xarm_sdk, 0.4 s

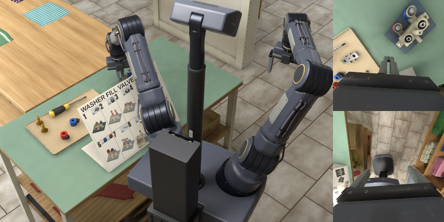R 418 -152 364, 0 0 -100, 0 -100 0, 110. L 344 590 106, 0 0 -100, 66 -75 0, 7. Base. Camera -909 -441 1383, 62 39 -68, 51 -86 -2
right.set_servo_cartesian([418.2, -152.1, 364.1, 179.9, 0.1, 0.0])
right.set_gripper_position(850)
left.set_servo_cartesian([344.0, 589.8, 106.2, 179.8, 0.1, 41.3])
left.set_gripper_position(51)
base.move(0.0, 0.0, 0.0)

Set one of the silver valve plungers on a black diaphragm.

right.set_servo_cartesian([418.3, -152.3, 364.0, 180.0, 0.1, 0.0])
left.set_servo_cartesian([440.0, 587.6, 121.0, 179.7, 0.0, 41.3])
left.set_gripper_position(1)
base.move(0.0, 0.1, 0.0)
